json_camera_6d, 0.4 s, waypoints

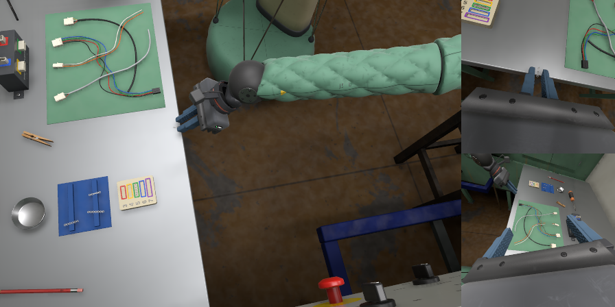R -295 -504 749, 6 99 13, -84 12 -53, 110. L -114 -71 837, -74 36 58, -19 -92 33, 15. Camera 779, 5 -35 -94
{"right": {"position": [-0.295, -0.504, 0.749], "rotation": [0.544, 0.073, -0.836, -0.837, 0.123, -0.533], "gripper": 0.110}, "left": {"position": [-0.114, -0.071, 0.837], "rotation": [-0.651, -0.137, -0.747, -0.187, -0.925, 0.332], "gripper": 0.015}}

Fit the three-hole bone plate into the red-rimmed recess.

{"right": {"position": [-0.296, -0.504, 0.750], "rotation": [0.543, 0.071, -0.837, -0.837, 0.122, -0.533], "gripper": 0.110}, "left": {"position": [-0.115, -0.070, 0.840], "rotation": [-0.652, -0.136, -0.746, -0.187, -0.924, 0.332], "gripper": 0.014}}
